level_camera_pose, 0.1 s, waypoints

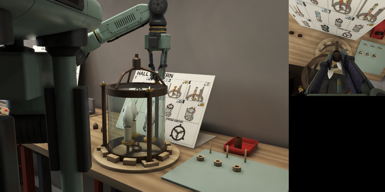R 47 93 973, 0 100 0, 90 0 -43, 23. Base. Camera 367, 0 18 98, 100 0 0
R512523493500600500590500457023 B500500500

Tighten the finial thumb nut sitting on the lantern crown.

R512523493500600500539500408019
